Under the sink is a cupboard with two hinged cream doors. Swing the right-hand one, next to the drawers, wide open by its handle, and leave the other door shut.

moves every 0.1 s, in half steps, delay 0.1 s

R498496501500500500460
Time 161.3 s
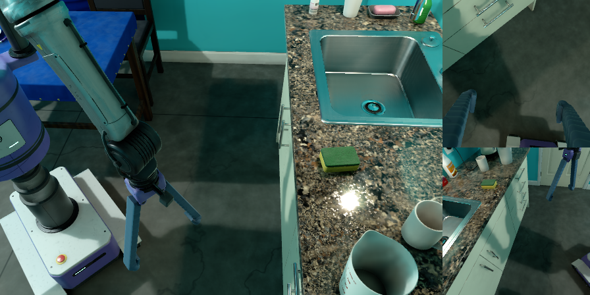C549 R451742370499600500424500435190e401544399

R504498514499498498460
R514500532499496496460
R525500556497492492460
R532502575495490489460
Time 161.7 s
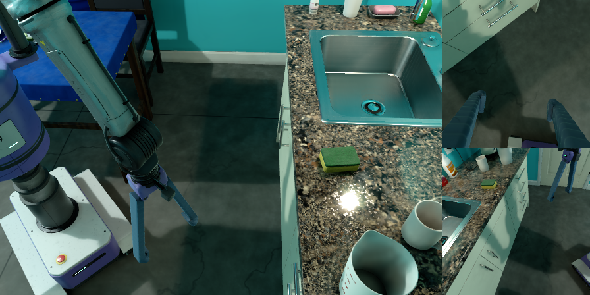C549 R454742376502600500426502433126e403543403

R539504589496488486460
R545504597496484486463
R544504600496484486500
R547504603495484484500
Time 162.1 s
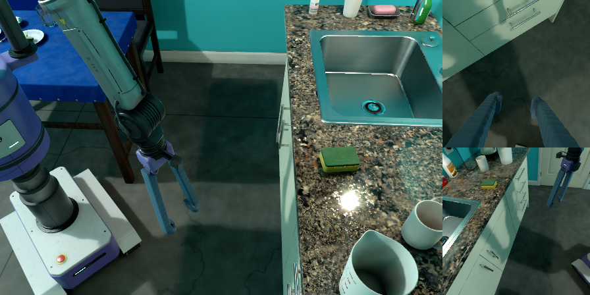C549 R463744396512599496434505425071e408540418

R545504602495484484500
R547504601495484484500
R548506602495484484500
R548506605492484484500
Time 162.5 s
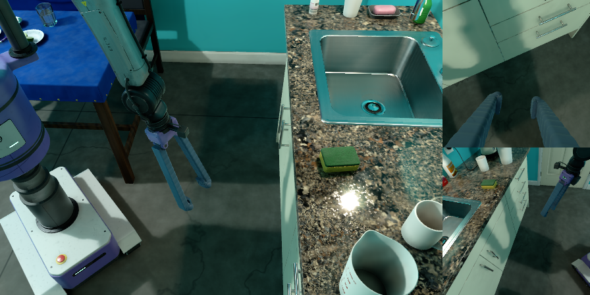C549 R473746417525597493444509417071e413541433

R553504609491484482500
R553502606492482481500
R550504601495482482500
R553506602495482482500
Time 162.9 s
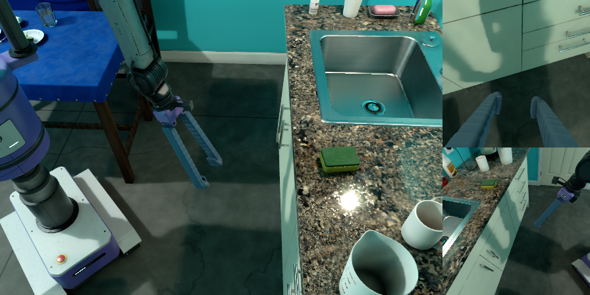C549 R484748440537592490456508410071e419545452

R553508602492482481500
R550506598491482479500
R549508597493482478500
R552508597493484478500
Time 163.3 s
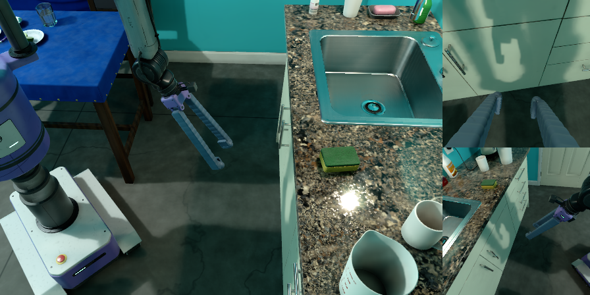C549 R496750462551585490470507405071e423553471

R554510596492484477500
R557512597492484477500
R557512594492484474500
R559514590492486474500
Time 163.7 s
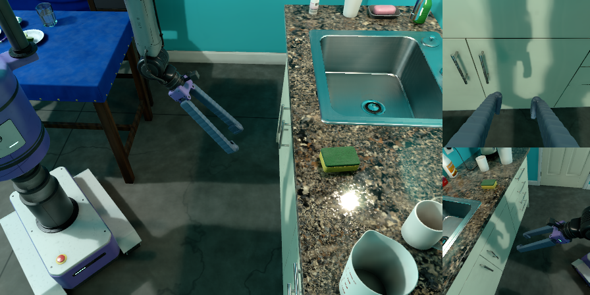C549 R508753483565575491481504402071e427566490

R563518588493488471500
R568520585492488469500
R566522571493490471500
R563522552497494473500
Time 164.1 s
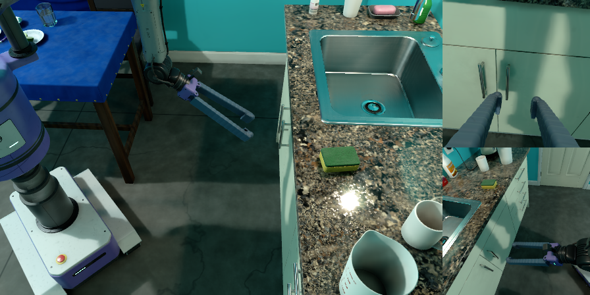C549 R522758501579561492489500401071e429586506

R553520532497496478500
R539516512498498482500
R523510502500498488500
hold
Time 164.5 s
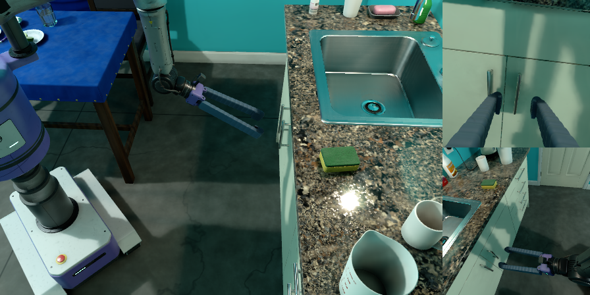C549 R531762505586551492491500400071e431600510

hold
hold
hold
R500498500
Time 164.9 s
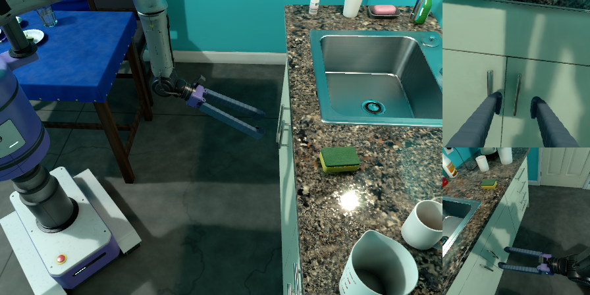C549 R531762505586550493491500400071e431601509

hold
R501496502
hold
R500496500
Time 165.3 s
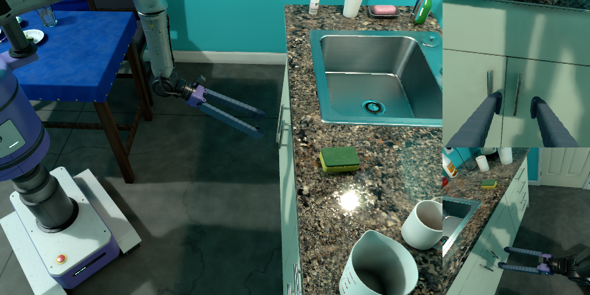C549 R532762505586550493491500400071e431601510

hold
hold
R522510497
R546524494
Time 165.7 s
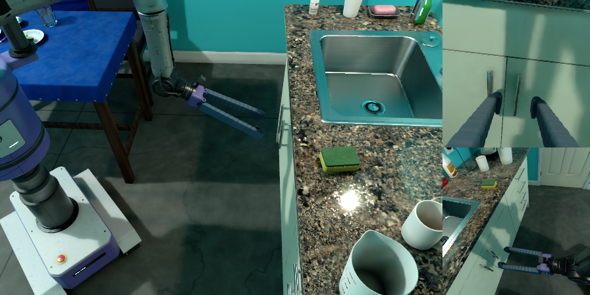C549 R533763505586550493491500400071e431602509

R566536490
R573536490500500500500
R568534491
R558528493500500500500
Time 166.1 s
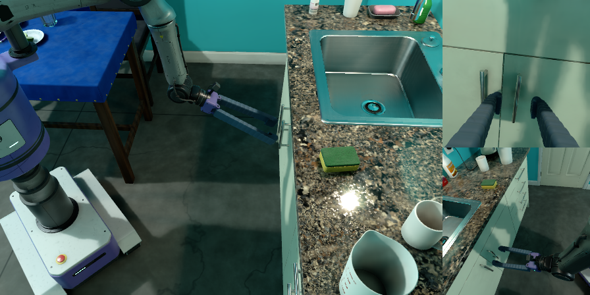C549 R548771503586550492491500400071e434612504

R542520494
R527512497500500500460
R512506497500498500460
R504500499500498500460
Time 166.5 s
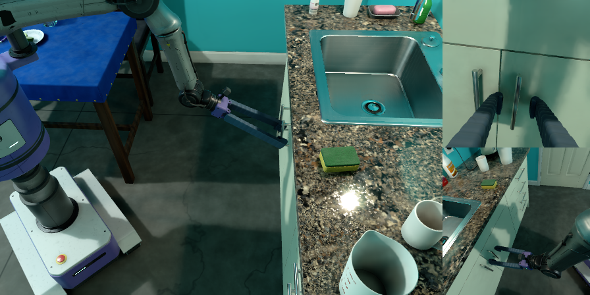C549 R555775502586550492491499400042e435618502

R501498502500500500460
R501496502500500500474
hold
hold
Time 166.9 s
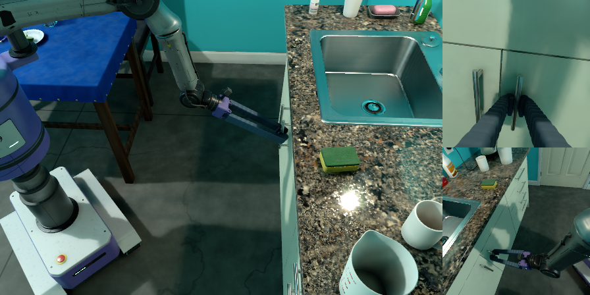C549 R556775502586550492491500400010e435618502

R493498497
R481498496500496500500
R465498497500490500500
R449498495500486500500
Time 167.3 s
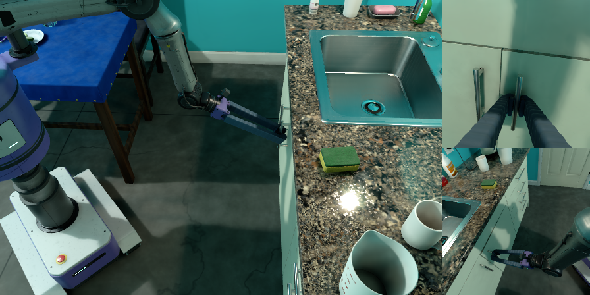C549 R552775502587549496496500400010e436617499

R434498491498484501500
R417498487497480502500
R406498481497476502500
R400498475497474502500
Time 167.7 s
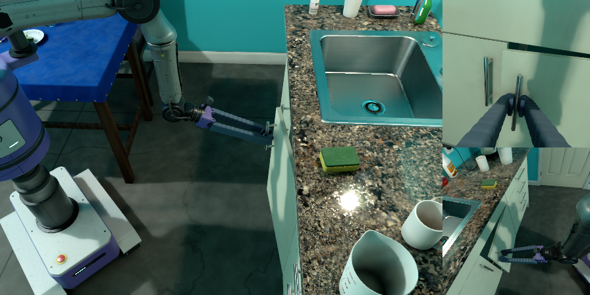C549 R534775500586549512513501401010e438615487

R397500467497472502500
R398500462497472502500
R399500456497472502500
R402500450497472499500
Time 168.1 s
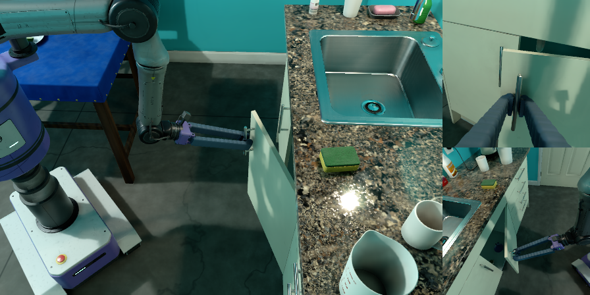C549 R512775493581549531536501407010e441615460

R403500444497472499500
R407500439497472499500
R411502434497472499500
R414502427497472499500
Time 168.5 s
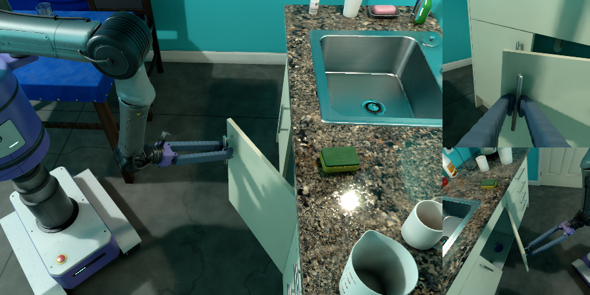C549 R491775480571549551558501418010e435616421

R419502424497474499500
R424502421496476498500
R431502416496476498500
R434502411496474498500
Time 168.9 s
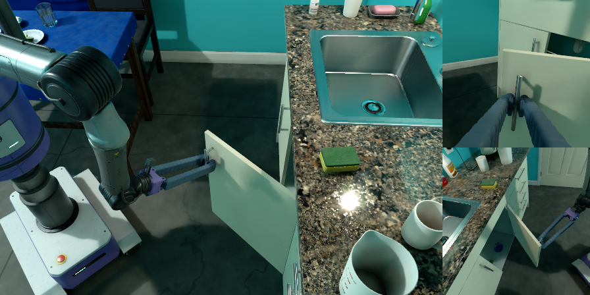C549 R474775463556549567576501435011e421615389

R439502408496476498500
R447502408497478495500
R452502405497478495500
R457502402498476497500
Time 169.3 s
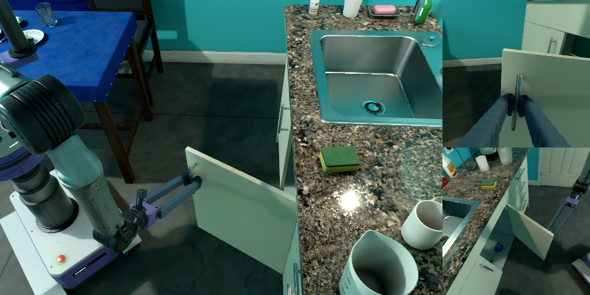C549 R462775442539548579589502455011e407617370

R463502400496476498500
R469502398495476496500
R476502401497478495500
R482502411498480497500
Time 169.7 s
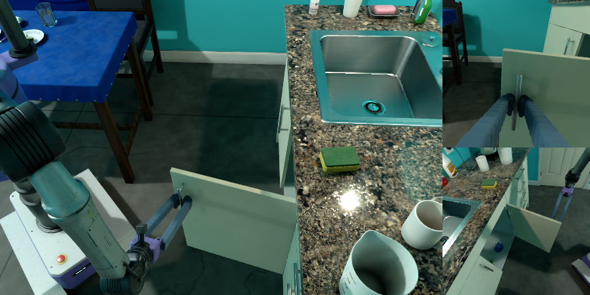C549 R455775419520548585597502477011e400626362

R487502422498484497500
R493502438496488498500
R494502451496490498500
R496502469498494497500
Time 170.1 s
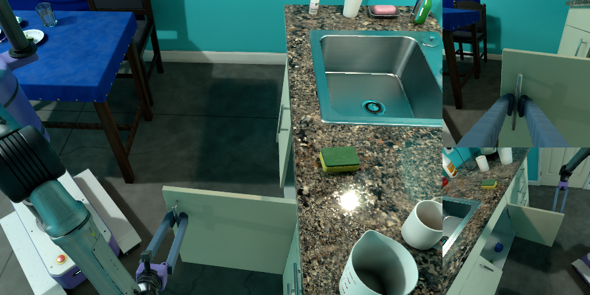C549 R453775404508549587599501490011e397638360

R496502483499498498500
hold
hold
hold
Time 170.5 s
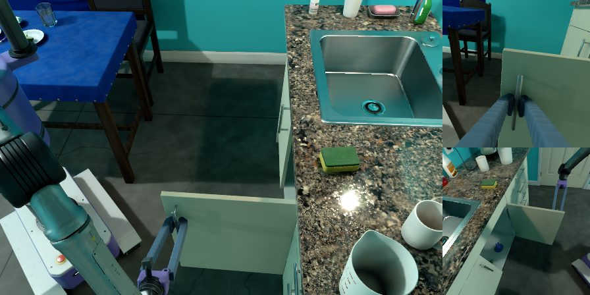C549 R453775402508549587600500491011e396639360

hold
R497502499500500500540
R496500498500500500540
R498496497500500500540
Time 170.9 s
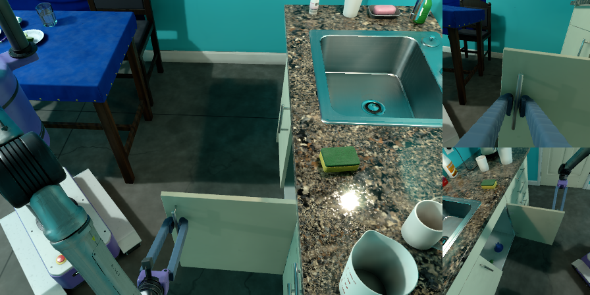C549 R453776401508549587600500491040e396640360

R498488489500500500531
R498476468
R494464444
R491454425
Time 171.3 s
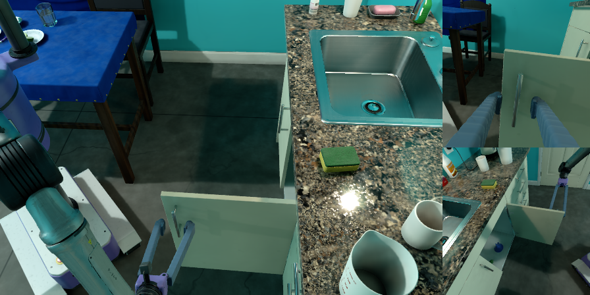C549 R452771394508549587600500491071e394640357

R492448415
R492452422
R491462436
R494476466
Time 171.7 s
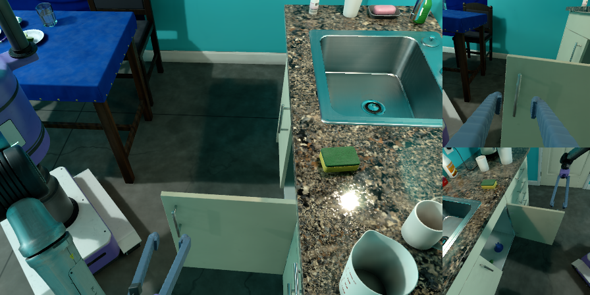C549 R450762377508550587600500491071e387644353

R499490491
hold
hold
hold
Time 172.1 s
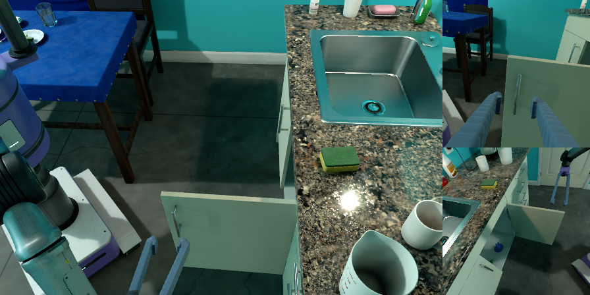C549 R450761376508549587600500491071e387645352

R498496501
hold
hold
hold
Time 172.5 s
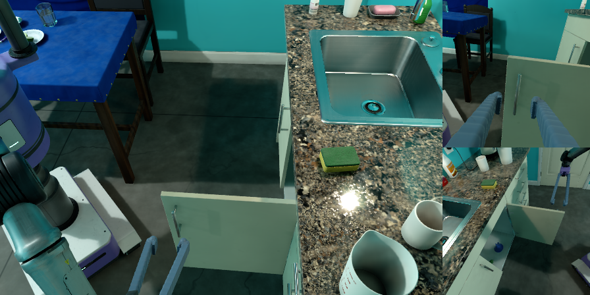C549 R450761376508549587600500491071e387645352

hold
hold
hold
hold
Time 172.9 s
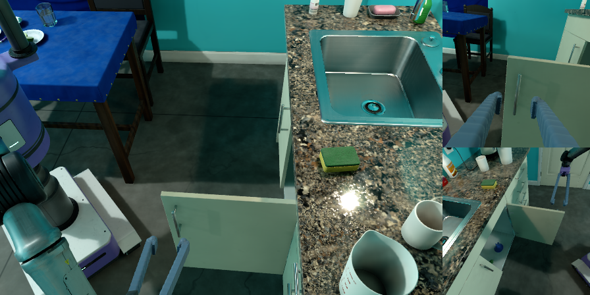C549 R450761376508549587600500491071e387646352

hold
hold
hold
hold
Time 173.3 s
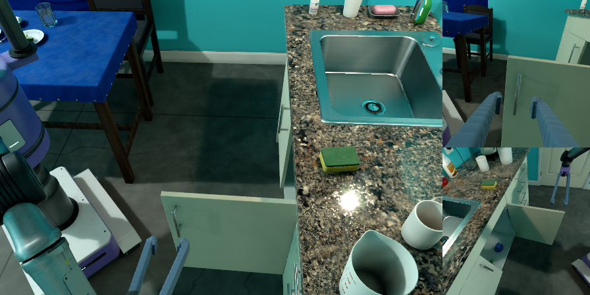C549 R450761376508549587600500491071e387646352

done
